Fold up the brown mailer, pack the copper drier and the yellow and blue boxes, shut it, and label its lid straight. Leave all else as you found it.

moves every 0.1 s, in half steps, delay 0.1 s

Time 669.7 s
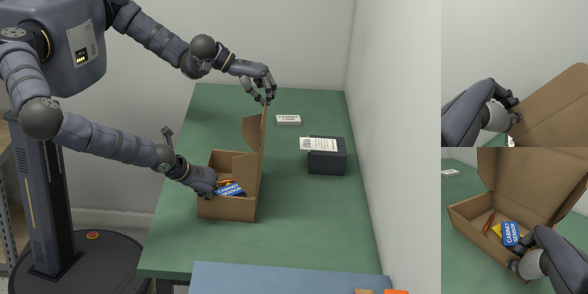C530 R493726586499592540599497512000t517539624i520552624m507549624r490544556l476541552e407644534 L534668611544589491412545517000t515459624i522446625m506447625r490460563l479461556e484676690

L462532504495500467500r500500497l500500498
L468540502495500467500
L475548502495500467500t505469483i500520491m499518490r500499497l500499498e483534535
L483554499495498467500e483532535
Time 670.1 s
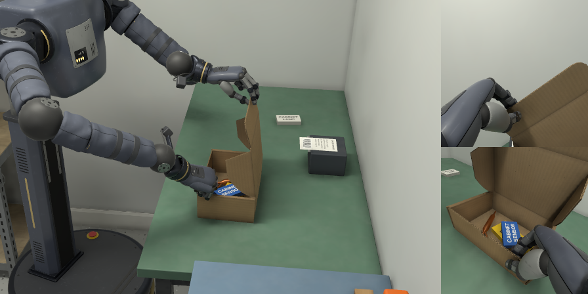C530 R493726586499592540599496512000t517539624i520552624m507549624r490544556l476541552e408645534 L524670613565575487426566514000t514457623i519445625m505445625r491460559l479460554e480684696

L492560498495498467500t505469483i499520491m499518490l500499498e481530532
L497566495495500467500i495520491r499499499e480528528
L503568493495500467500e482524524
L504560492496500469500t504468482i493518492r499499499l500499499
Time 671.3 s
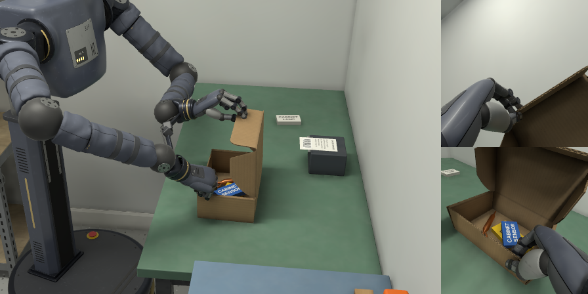C530 R493726586498592540599497512000t517539624i520552624m507549624r490544556l476541552e407645534 L519682614590540482461592507000t515459624i524445626m505445625r490457556l478458551e475692704

L506518494505500518500t500502499i500497499m501497499
L508520494504500521500t500503500i500497500m500497500
L508522494506500523500t500513500i500489500m500489500r500501502l500502504
L510526493506500523500t500524499i499482499m500482499r500501506l500501503
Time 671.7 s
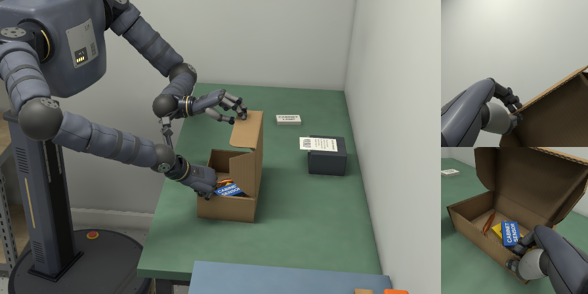C530 R493726586498592540599497512000t517539624i520552624m507549624r490544556l476541552e407645534 L518684614584551483450586509008t515462624i524440626m506440625r490458556l478458551e474692704

L510526493506500523500t500526500i498474498m500474498l501502506
L511524495506500520500t500517500i498477497m500477497l501501502
L513522494504500517500t500507500i499484497m500483497r500500502l500500502
L516524494504500514500t500501500m500492498r500500502l500500502
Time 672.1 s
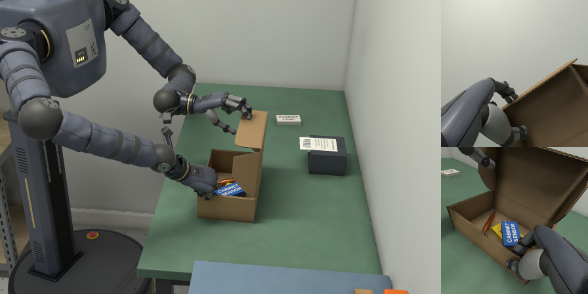C530 R493726586498592540599497512000t517539624i520552624m507549624r490544556l476541552e407645534 L518688614576563484438578512060t515488624i523413624m506413624r490459562l479460556e473693703

L514522496504500514500i500499500m501499500l500500503e505496497
L505504497504500517500i500505501m501504502r500500502l500500502e507492493
L496484498506500520500i500508502m501507502r500500502l500500502
L492474498504500521500i501510502m500508502r500500502
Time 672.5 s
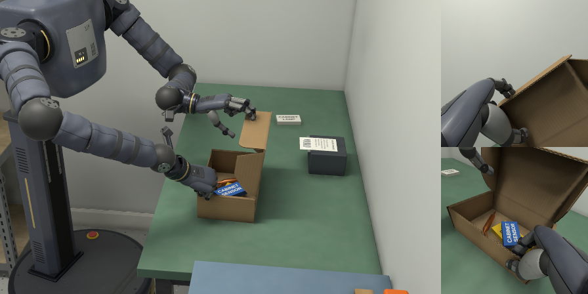C530 R493726586498592540599497512000t517539624i520552624m507549624r490544556l476541552e407645534 L518689614570570485431572513069t515489624i522406622m506405622r490459564l478460558e474692703

L494470494504500521500i501509502m500508502
L511450483506500527500i501508502m500507502l501501500
L532428472509500535500i501507501m500506501e531446434
L543420467508500538500i500505501e534430425
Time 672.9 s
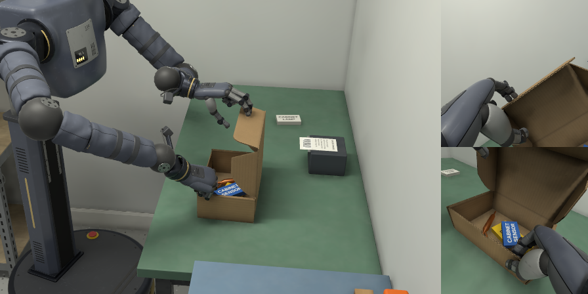C530 R493726586498592540599497512000t517539624i520552624m507549624r490544556l476541552e407645534 L516681613558581488421559515059t515489624i523416625m506415625r490459566l478461559e476689697

L545424467508500538500i500501500
L550438471508500538500i500498500
L553454474506500534500
L537476483504500521500
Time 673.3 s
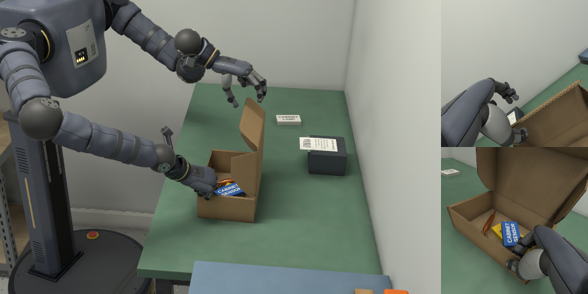C530 R493726586498592540599497512000t517539624i520552624m507549624r490544556l476541552e407644534 L524665608533594494408533518055t515489624i524419625m506418625r490459566l479461559e482674681

hold
hold
hold
hold
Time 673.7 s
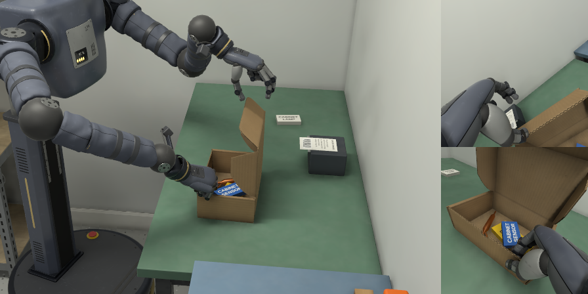C530 R493726586498592540599497512000t517539624i520552624m507549624r490544556l476541552e407644534 L527661606524597495405524519056t515489624i524418625m506418625r490459566l479461559e483668677

hold
L533518488501500509500
L553530482503500515500e509476496
L538540484504500517500e513476506
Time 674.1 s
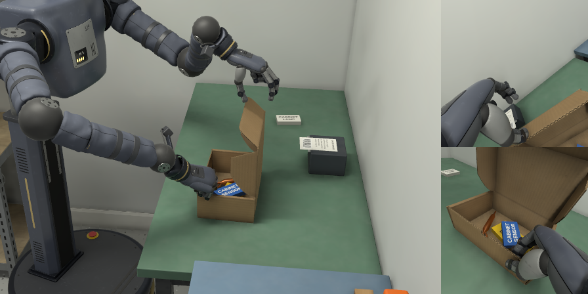C530 R493726586498592540599497512000t517539624i520552624m507549624r490544556l476541552e407645534 L531663605520598496404521519056t515489624i524418625m506418625r490459566l479461559e483667677

L509546492503500515500e506498508
L495550496502500518500
L493552497504500521500
L499556496507502524500
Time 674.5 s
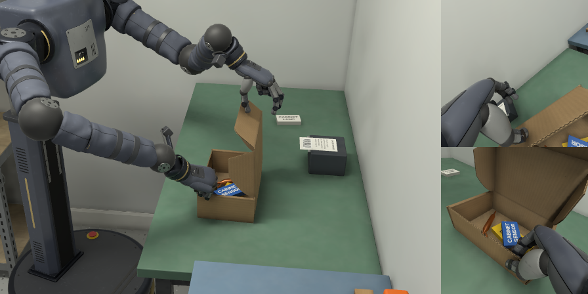C530 R493726586498592540599497512000t517539624i520552624m507549624r490544556l476541552e407645534 L532672605508600498402508519056t515488624i524418625m506418625r490459566l479461559e485666677

L508558494506500527500e499494496
L514556493504500528500e506482498
L516554494506500527500e509478499
L512540497504500517500
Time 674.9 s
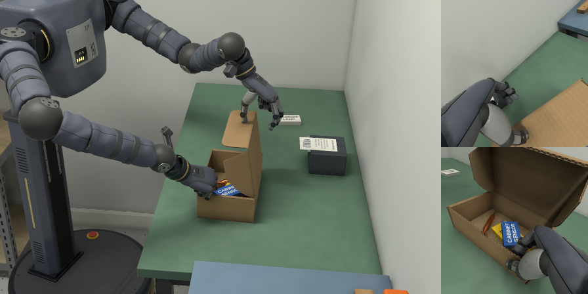C530 R493726586498592540599497512000t517539624i520552624m507549624r490544556l476541552e407644534 L531682604488599502403488520059t515492624i524418625m506418625r490459566l479461559e484664676

Lt500496501
L509514496t500494501
L509514496502500499500t500493501
Lt500491500
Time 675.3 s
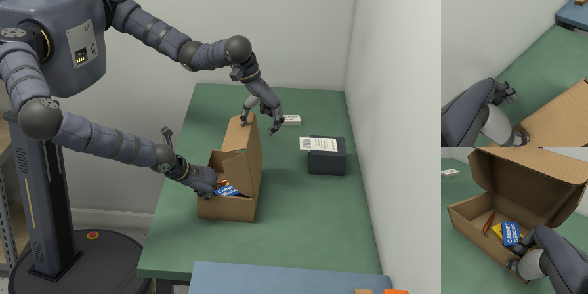C530 R493726586499592540599497512000t517539624i520552624m507549624r490544556l476541552e407645534 L531684604482598503404482519062t515494624i524418625m506418625r490459566l479461559e485662676

Lt500490500
R487540502 L508514497t500493500i500504500m500504500
R487524502 L505514497500500500500t500499500i500505500m500505500
R487508502 L502514499501500502500i500505500m500505500
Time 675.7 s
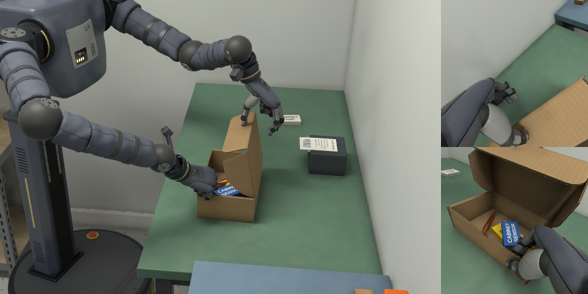C530 R493726586498592540599497512000t517540624i520552624m507549624r490544556l476541552e407645534 L531684604482598503404482519057t515492624i524419625m506420625r490459566l479461559e485662675

R488504503 L497514499502500503500i500505500m500505500
L493510500t501489500i500503500m500503499
Lr500500499l500499499
Lr500500498l500499498
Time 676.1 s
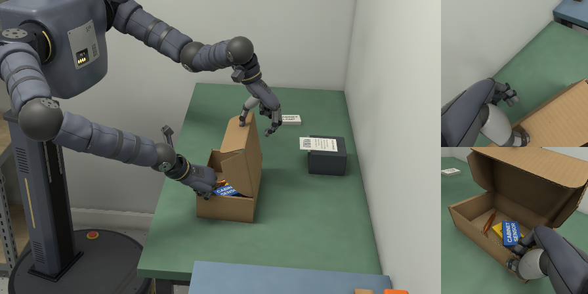C530 R492725586496591540599499512000t517540624i520553625m507550625r490544557l476541552e407644533 L530685604479598504404479519054t514494624i524425625m506425625r490459566l479461559e485662675

hold
Lr500500498
hold
Rt502531485m498486492l501500499
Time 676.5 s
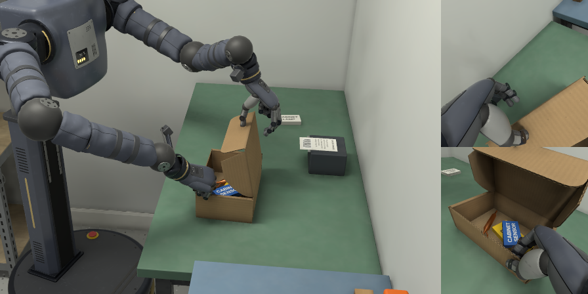C530 R492725586496591541599499512000t517540624i520553625m507550625r490544557l476541552e407644533 L530685604479598504404479519051t514491624i524425625m506426624r490459563l479460557e485662675

Rt501513495i500494498m499494497 L498512501
R496502501t500499500i500501500m500501500l501500500 L494514502e503506512
Rt500498500i500502500m500502500l501500500 L489514502e506506516
R496498501t500497500i499503500m500503500l501500500 L489514502e504506514
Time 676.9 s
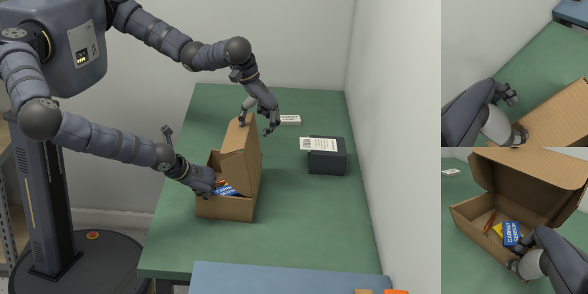C530 R492725586496591541599500512000t517538625i520555625m506551625r490544557l475541552e406644533 L529685604479598504404479519050t514490624i524425625m506426624r490459563l479460557e485662676

R493470500t500497500i499503500m500504500l501500500 L489516502e504506514
R490434499t499490500i500511500m500514500r500498503l502500502 L489516502e504506514
R486430478493502500500i503514500m500516500r500499506l502499505 L488514503e506506516
R481448453482502498500t499493500r500499505 L488514503e504506514
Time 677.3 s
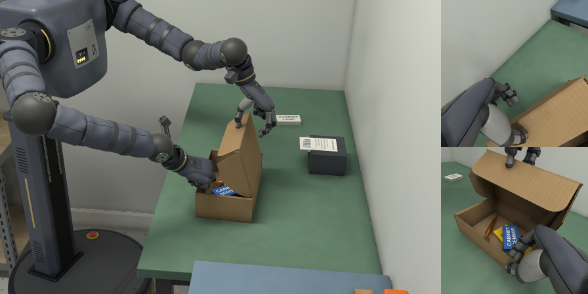C530 R490716586495591541599500512014t516532625i520562625m506560625r490543558l476541553e404640532 L526686605479598504404479519050t514490624i524425625m506426624r490459563l479460557e486662679

R477466433474500498500t499497500i503502500m500504500r500498505l502499505 L487516502e503508512
R476474427470500498500i502497500m500499500l501499503e461458488 L484520501e503510515
R475476423470502498500m500497500r500498504e459464489 L482522502501500497500e502512518
R478476423469502497500r500500502l501500501e457474490 L481522503499500496500e502512518
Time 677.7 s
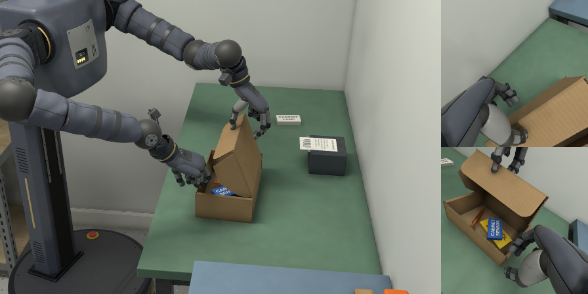C530 R485709571498597522599500511025t515527625i523567625m506568625r490540564l478539559e396630529 L523688605479598504404479519050t514490624i524425625m506426624r490459563l479460557e487663681

R484486448478500500500e471486493 L476526504498500489500e505514526
R496496479491500501500 L470528506496500483500e506514534
L468532507496500476500e502522535
L468536507493498468500e497532531
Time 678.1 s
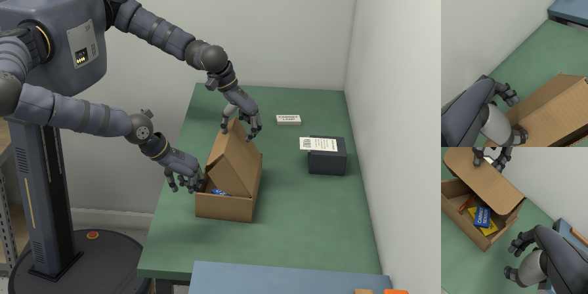C530 R482706561499599510600500510025t515527625i524567625m506566625r490541566l479539559e390626527 L517692606488599502403487520051t514491624i524425625m506426624r490459563l479460557e488665686

L466538506493500464500
L463534506493500461500
L463534506492500462500t501492500i500504500m500504500
L466536506493500464500
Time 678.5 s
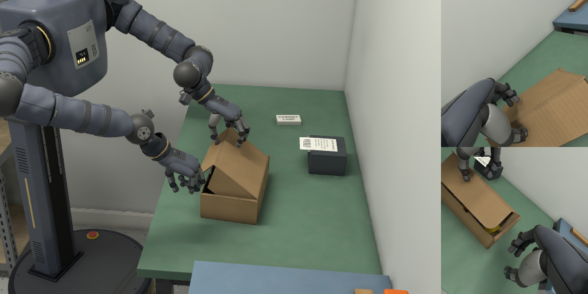C530 R482706561499599510600500510025t515527625i524567625m506566625r490541566l479539559e390626527 L510699607514599497403514519047t514487624i524425625m506426624r490459563l479460557e487672692

L469540504493500464500t501493500i500504500m500504500l500500499
L471542503493500464500t500497500i500498500m500497501r500500502l500500502
L473542503492500467500l500501502
L476542504492500469500
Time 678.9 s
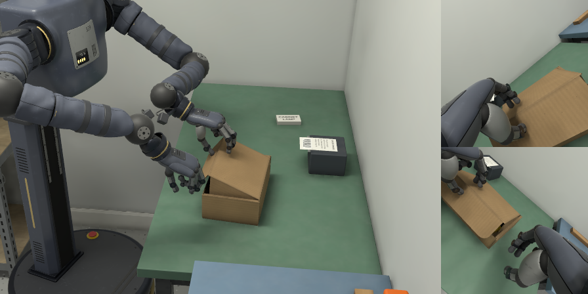C530 R482706561499599510600500510025t515527625i524567625m506566625r490541566l479539559e390626527 L505707608538592493410539518038t514481624i524428625m506428625r490459564l478460558e484679695

L482530502496500479500t501500501r500500502
hold
hold
Lt501500500
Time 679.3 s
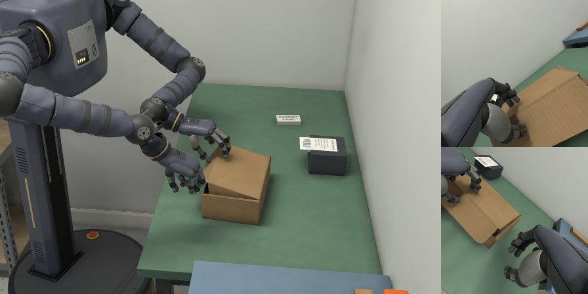C530 R482706561499599510600500510025t515527625i524567625m506566625r490541566l479539559e390626527 L502711609549587491415550517040t514480625i524426625m506426625r490459566l478461559e481683695

hold
Lt502500500
Lt502501500
R500502500
hold
